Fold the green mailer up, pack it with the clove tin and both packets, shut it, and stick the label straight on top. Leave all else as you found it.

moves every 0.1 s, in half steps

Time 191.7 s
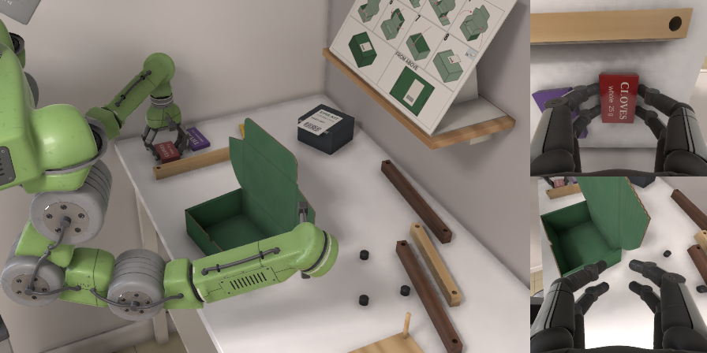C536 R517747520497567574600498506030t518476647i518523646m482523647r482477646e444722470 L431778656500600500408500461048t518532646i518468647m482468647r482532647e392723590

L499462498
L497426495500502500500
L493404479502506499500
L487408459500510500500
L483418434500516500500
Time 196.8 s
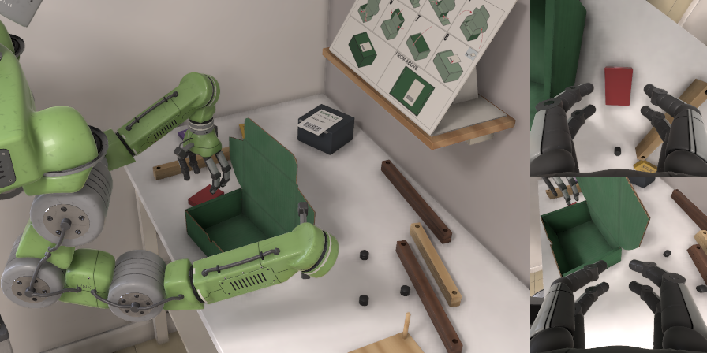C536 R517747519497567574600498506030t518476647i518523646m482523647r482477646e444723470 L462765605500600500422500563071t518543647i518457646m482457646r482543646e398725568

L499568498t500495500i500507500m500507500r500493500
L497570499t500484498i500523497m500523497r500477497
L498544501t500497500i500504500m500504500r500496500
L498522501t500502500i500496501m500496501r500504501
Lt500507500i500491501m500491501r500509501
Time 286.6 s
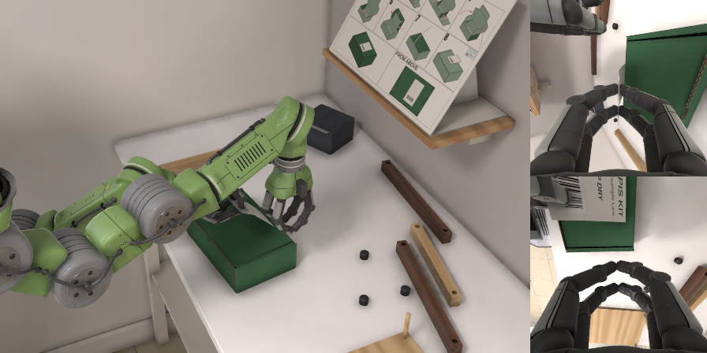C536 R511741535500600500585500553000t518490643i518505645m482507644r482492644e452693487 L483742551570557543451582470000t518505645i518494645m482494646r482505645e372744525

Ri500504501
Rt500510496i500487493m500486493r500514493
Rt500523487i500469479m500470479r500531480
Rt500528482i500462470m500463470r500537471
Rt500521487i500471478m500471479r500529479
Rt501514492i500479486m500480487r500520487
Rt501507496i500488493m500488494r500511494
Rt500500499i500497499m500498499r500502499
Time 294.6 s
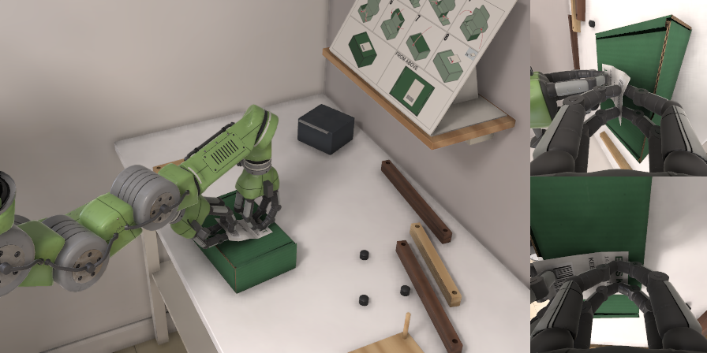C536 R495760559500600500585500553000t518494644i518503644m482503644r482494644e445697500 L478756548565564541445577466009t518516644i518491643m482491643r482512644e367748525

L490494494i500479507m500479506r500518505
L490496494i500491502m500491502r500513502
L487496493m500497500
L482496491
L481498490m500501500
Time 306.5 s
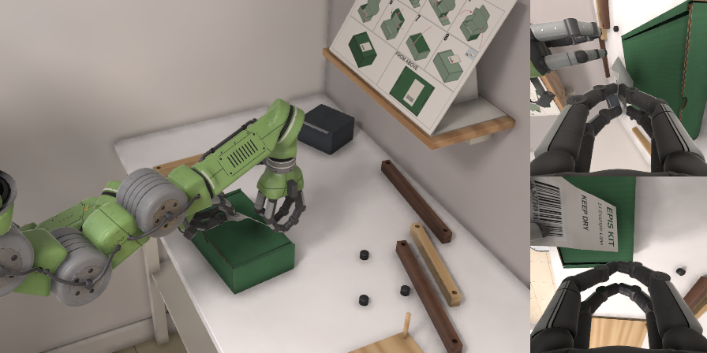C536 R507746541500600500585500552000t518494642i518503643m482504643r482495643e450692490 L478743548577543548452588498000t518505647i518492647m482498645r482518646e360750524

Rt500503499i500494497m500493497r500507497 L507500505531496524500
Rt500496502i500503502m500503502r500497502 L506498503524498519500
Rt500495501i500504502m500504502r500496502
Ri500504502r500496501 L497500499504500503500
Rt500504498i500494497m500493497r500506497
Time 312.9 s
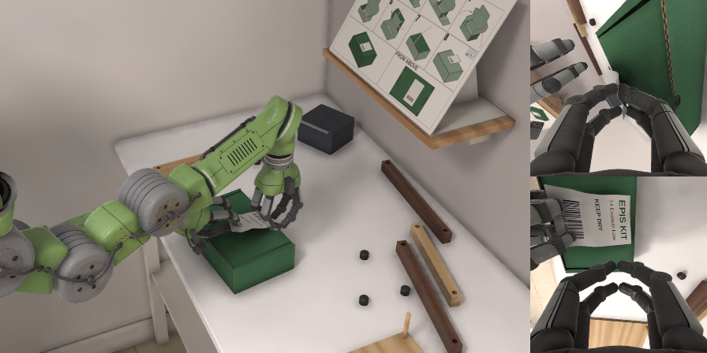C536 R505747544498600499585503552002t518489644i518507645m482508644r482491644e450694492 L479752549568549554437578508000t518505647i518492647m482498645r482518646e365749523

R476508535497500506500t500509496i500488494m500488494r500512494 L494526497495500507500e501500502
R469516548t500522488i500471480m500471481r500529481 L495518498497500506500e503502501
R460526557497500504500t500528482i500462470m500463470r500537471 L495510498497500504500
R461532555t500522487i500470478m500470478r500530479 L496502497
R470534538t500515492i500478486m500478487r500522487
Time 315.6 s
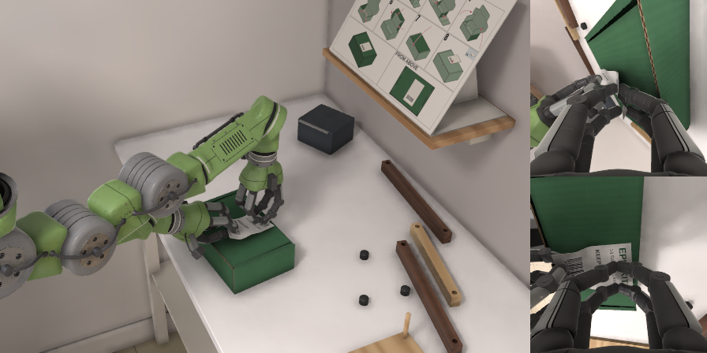C536 R496756559494600496585507552000t518493643i518503643m482504643r482494643e448692503 L478755549566553553435575506000t518505647i518492647m482498645r482518646e365749523

Rt500497501i500501501m500501501r500499501 L497498499500502500500
Rt500495502i500505503m500504502r500496502 L496498497500506500500
R495500496 L494498497500508500500
Rt500504498i500495497m500495497r500505497 L495498496499508498500
Rt500518491i500476484m500477485r500523485 L495500496500508500500
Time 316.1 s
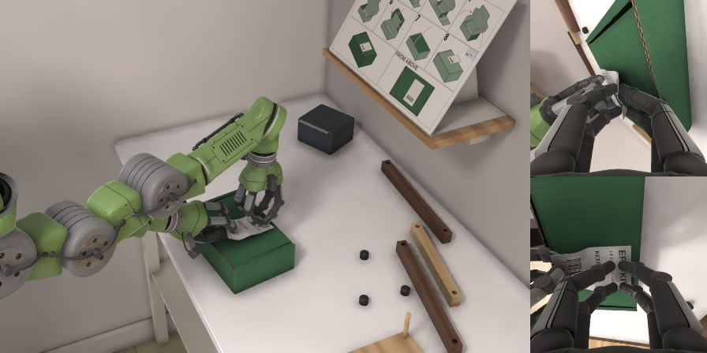C536 R495757559494600496585507552001t518489644i518506645m482507644r482492644e448693502 L478755549569553550435576509000t518505647i518492647m482498645r482518646e363750524

R496496497t500529483i500463471m500464472r500537472 L495500496500506500500
R496498497t500524486i500468476m500468476r500532476
Rt500516491i500476484m500476485r500524485
Rt500509495i500484491m500485492r500515492 L497498499
Rt500502498i500493497m500494497r500506497
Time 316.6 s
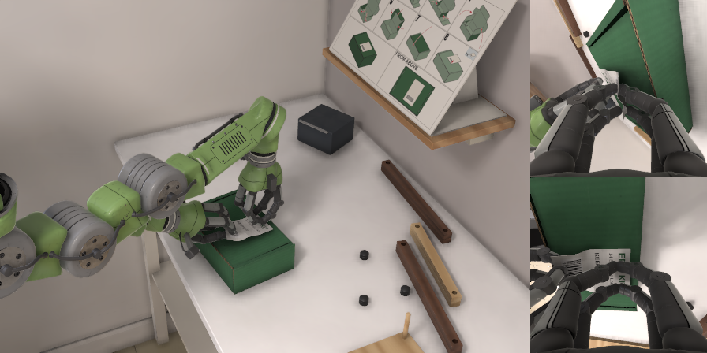C536 R495757559494600496585507552000t518493643i518503643m482504642r482495642e448693502 L477755548570553548435576511000t518505647i518492647m482498645r482518646e362750524

Rt500496501i500503502m500504502r500496502
Rt500495501i500505502m500505502r500495502
Ri500504502r500496502
Rt500500501i500501501m500500501r500499501
Rt500514494i500482490m500481491r500519491
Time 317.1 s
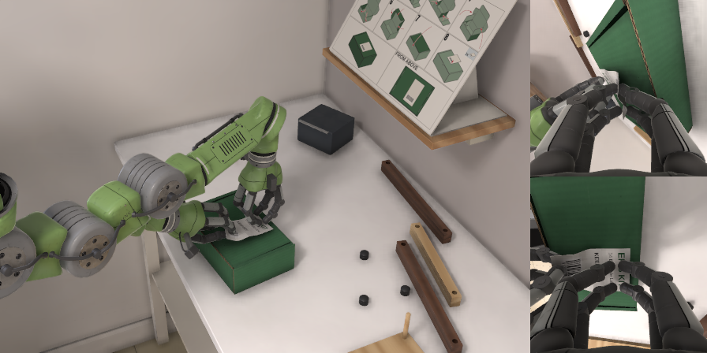C536 R495757559494600496585507552003t518488644i518507645m482509644r482490644e448693502 L477755548570553548435576511000t518505647i518492647m482498645r482518646e362750524

Rt500526486i500466476m500465477r500535477
Rt500527482i500464470m500463471r500537471
Rt500520488i500471480m500471480r500529480
Rt500513492i500480487m500480487r500521487
Rt500506497i500488494m500489494r500512494
Rt500499500i500498499m500498499r500502499
Rt500495502i500504503m500504502r500496502
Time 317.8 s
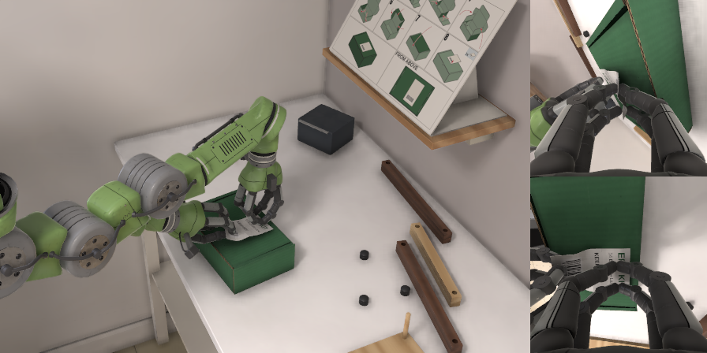C536 R495757559494600496585507552000t518491643i518504643m482505643r482493643e448693502 L477755548570553548435576511000t518505647i518492647m482498645r482518646e362750524

Rt500496501i500505502
Ri500503502r500497501
Rt500511495i500485492m500484492r500515492
Rt500524487i500468478m500468478r500532479
Rt500528483i500464470m500463471r500537472
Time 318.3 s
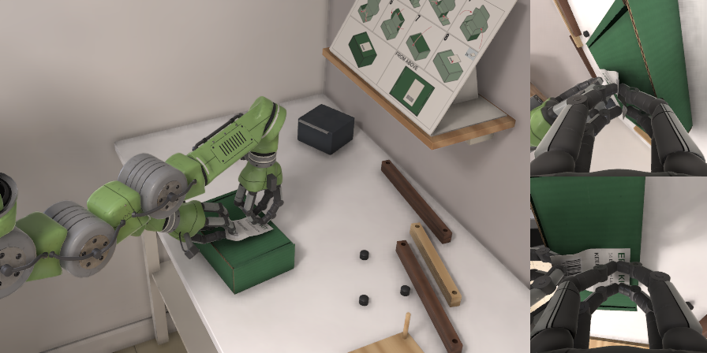C536 R495757559494600496585507552000t518493643i518503643m482504643r482494642e448693502 L477755548570553548435576511000t518505647i518492647m482498645r482518646e362750524

Rt500520488i500472479m500472479r500529480
Rt500513492i500480487m500480487r500520488
Rt500506497i500489494m500489494r500511495
Rt500499500i500499499m500498499r500501499
Rt500495502i500505502m500504502r500495502
Rt500495501
hold
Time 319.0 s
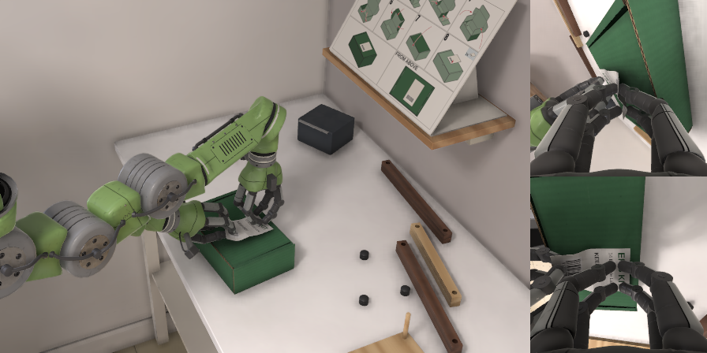C536 R495757559494600496585507552003t518488644i518507645m482508644r482491644e448693502 L477755548570553548435576511000t518505647i518492647m482498645r482518646e362750524

Rt500511495i500485492m500485492r500515493
Rt500524487i500468478m500468478r500532479
Rt500528483i500463471m500463471r500537472
Rt500520488i500472480m500472480r500528480
Rt500513493i500480488m500480488r500520488
R500504500503500496500t500506497i500489494m500489494r500511494
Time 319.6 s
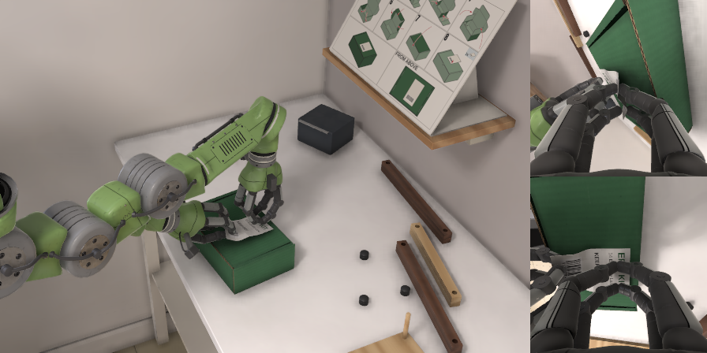C536 R495757559494600496585507552000t518494642i518503643m482504642r482495642e448693502 L477755548570553548435576511000t518505647i518492647m482498645r482518646e362750524

R506514503508500489500t500499500i500498500m500499500r500501500
R505522502508500489500t500495502i500504503m500505502r500495502
R502524499i500504502
R500516500t500499501i500501501m500501501r500499501 Li499508497r499500501
Rt500513493i500482489m500483490r500519490 Lt500494497i499508497r499501501
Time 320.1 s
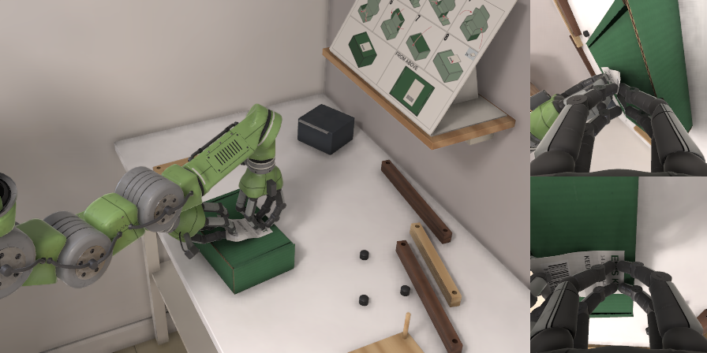C536 R497760560500600500585500552001t518489644i518505644m482507643r482490644e447699501 L477755548570553548435575511000t518505647i518492647m482498645r482517645e362750524

R496502497t500525485i500468476m500468477r500534477 Li499509496m500501499r499500501
R495490496498500501500t500528482i500465471m500464472r500537472 L499498498500502500500i499510496r499500500
R490482494495500507500t500527484i500465473m500465474r500536474 Li499509496r499500500
R483482489493500513500m500464474r500536474 Li499509496r499500500
R482496487493500513500t500527484i500464473r500537474 Li499509496r499501500
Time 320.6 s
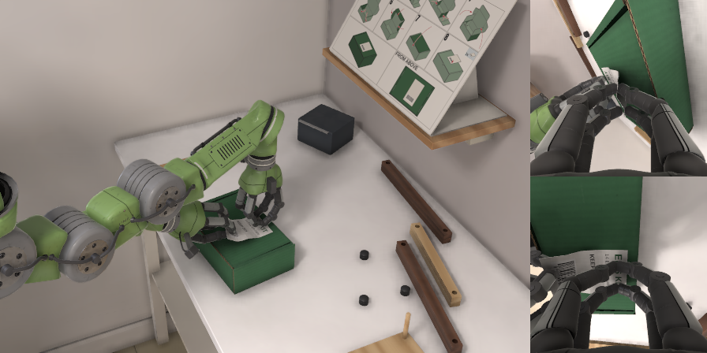C536 R496758559495600497585505552000t518494643i518503643m482504642r482494642e448695502 L477755548570553548435575511000t518504647i518492647m482499644r482517645e362750524

R488510490
R494518494i500463472m500463473r500538473
R495520496t500527483i500462471
R495514496t500525484i500464473m500465474r500536474
R496498497t500519488i500472481m500472481r500530481
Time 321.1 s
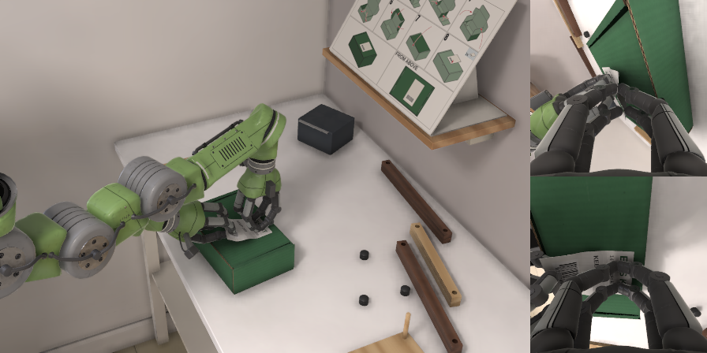C536 R494761558493600496585508552000t518494644i518503643m482503643r482494643e448694502 L477755548570553548435575511000t518504647i518492647m482499644r482517645e362750524

Rt500513493i500480489m500480489r500521489
Rt500506497i500489495m500490495r500512495
R498498496t500499500i500499500m500499500r500502499
Rt500497500i500502501m500503500r500499500
Rt500498500i500503501m500502500r500499500
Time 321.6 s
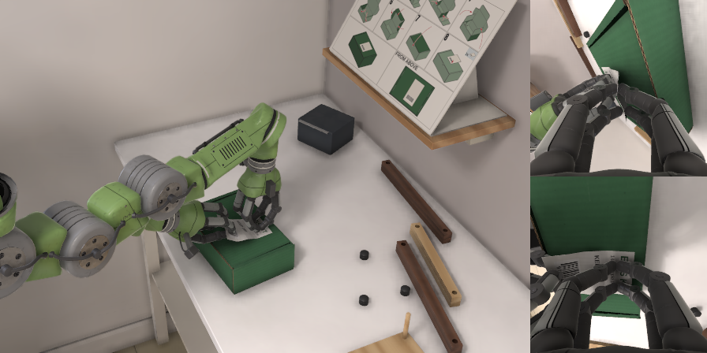C536 R494760558492600496585509552000t518491645i518504644m482505644r482492645e448694502 L477755548570553548435575511000t518504647i518492647m482499644r482517645e362750524

Ri500502501
Rt500509495i500490494m500489494r500513493
Rt500520488i500475482m500474482r500528481
Rt500526483i500467473m500466473r500535472
Rt500518489i500475483m500474482r500526482
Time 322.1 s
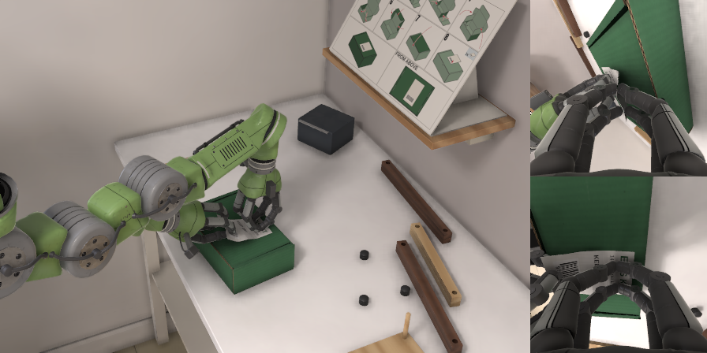C536 R494761558492600496585509552000t518493643i518502642m482504642r482494642e448694502 L477755548570553548435575511000t518504647i518492647m482499644r482518645e362750524

Rt500511494i500484491m500483490r500517490
Rt500504498i500493497m500493497r500508496
Rt500497501i500503502m500503502r500498501
Rt500495502i500506503m500505503r500496502
Rt500496501
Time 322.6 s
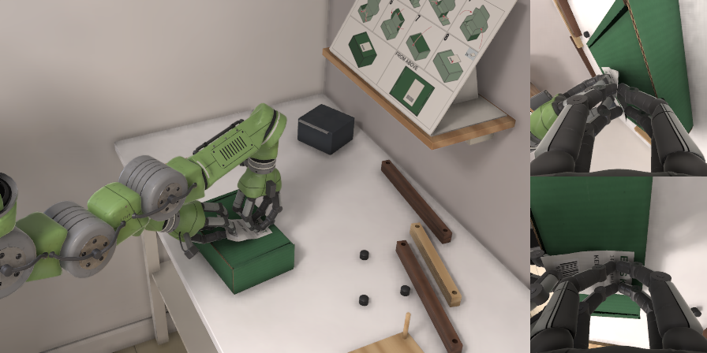C536 R494760558492600496585509552000t518489644i518504644m482506643r482491644e448694502 L477755548570553548435575511000t518504647i518492647m482499644r482518645e362750524

Rt500501499i500501500m500499499r500502499
Rt500515492i500482489m500481488r500521488
Rt500527484i500467475m500466475r500535475
Rt500525484i500467474m500467474r500534474
Rt500517490i500476483m500475483r500526483
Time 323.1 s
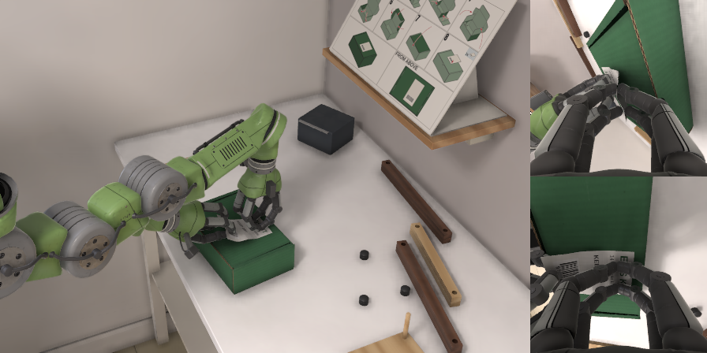C536 R494761558492600496585509552000t518494642i518503642m482504641r482494642e448694502 L477755548570553548435575511000t518504647i518492647m482499644r482518645e362750524

Rt500510495i500484491m500484491r500517491
Rt500503499i500493497m500493497r500508497
Rt500496502i500503502m500503502r500498502
Rt500494502i500506503m500505503r500496502
Rm500504502
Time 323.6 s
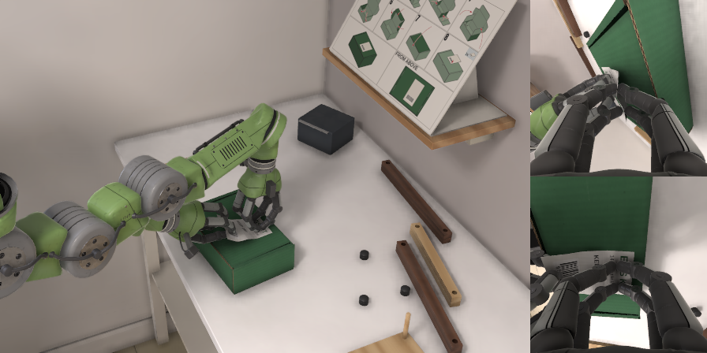C536 R494760558492600496585509552000t518489644i518505644m482506643r482492644e448694502 L477755548570553548435575511000t518504647i518492647m482499644r482518645e362750524

Rt500502499i500499500m500499499r500501499 Li500510495
Rt500517492i500480488m500481488r500521488
Rt500528484i500466475m500466475r500535475
Rt500526484i500466473m500466474r500535474
Rt500518490i500474482m500474483r500526483
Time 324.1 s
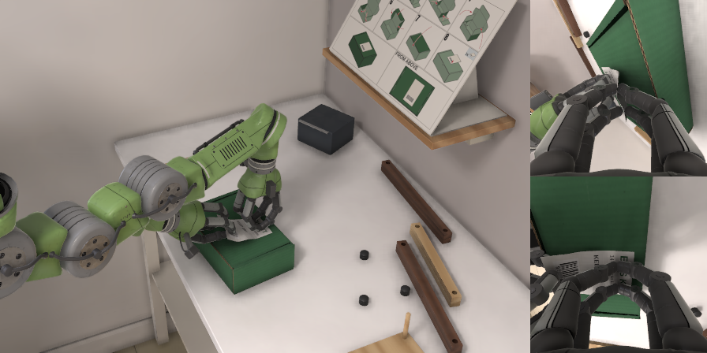C536 R494761558492600496585509552000t518494642i518503642m482504641r482494642e448694502 L477755548570553548435575511000t518504647i518492647m482499644r482518645e362750524

Rt500511494i500482489m500483490r500518490
Rt500504497i500491495m500492496r500509495
Rt500497501i500501501m500501501r500499501
R495506496t500495502i500505503m500505503r500495503
R494510494r500496502e495520496
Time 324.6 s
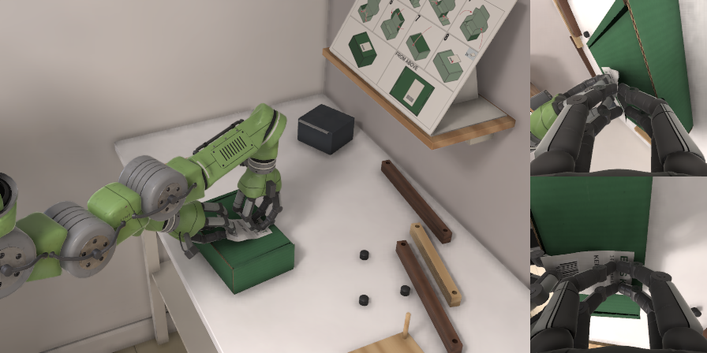C536 R494761558493600496585509552000t518490644i518504643m482506643r482492644e448694502 L477755548570553548435575511000t518504647i518492647m482499644r482517645e362750524

R493512495r500498501
R494512494t500512494i500487493m500486493r500515492
Rt500524486i500472480m500471480r500531479
Rt500529482i500465472m500464472r500538472
Ri500466474m500465474 Lt500496498i500508497r500499500
